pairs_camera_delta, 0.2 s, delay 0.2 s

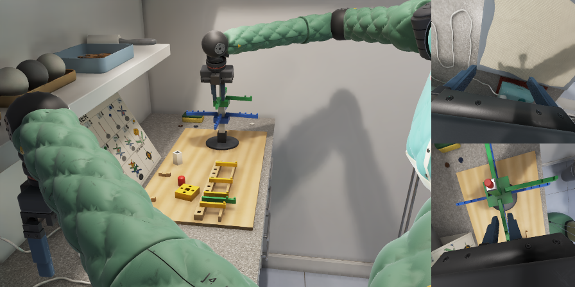R 12 -169 1442, 7 77 63, 99 5 -16, 20. L -243 162 641, 2 92 40, -14 39 -91, 110. Base. Camera 642, -2 -92 -40

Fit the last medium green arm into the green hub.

R: position x=-2 y=-9 z=-56 rotation rx=-0.3 ry=-9.6 rz=-4.2 | L: position x=+0 y=+0 z=+0 rotation rx=+0.1 ry=+0.0 rz=+0.0 | base forward=+0 left=+0 turn_left=+0.0
